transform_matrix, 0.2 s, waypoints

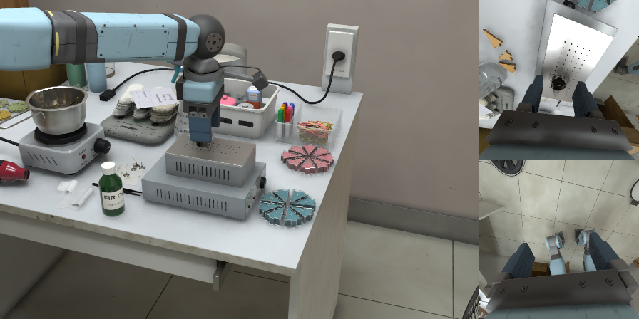R 589 40 231, 0 0 -100, 0 -100 0, 94. L 384 925 137, 0 0 -100, -27 -96 0, 52. Camera 373 -44 628, 7 86 -50, 100 -7 0
right matrix: 1.000 0.000 0.000 0.589 0.000 -1.000 0.000 0.040 0.000 0.000 -1.000 0.231; gripper: 0.094
left matrix: 0.962 -0.274 -0.002 0.384 -0.274 -0.962 -0.003 0.925 -0.001 0.003 -1.000 0.137; gripper: 0.052

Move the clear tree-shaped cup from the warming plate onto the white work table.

left matrix: 0.962 -0.274 -0.001 0.384 -0.274 -0.962 -0.003 0.925 0.000 0.003 -1.000 0.122
